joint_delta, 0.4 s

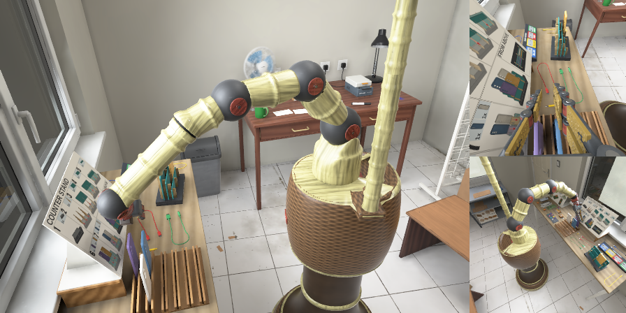R joints -24 39 43 45 -46 73 -54, 731 108 131, 13 -70 -71, -98 -19 1, 24. Torso joints 303. Base. Camera 325 1002 871, 5 -86 -51, -100 -3 -6

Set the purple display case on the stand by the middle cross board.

R442581438439526553499500 B500500500
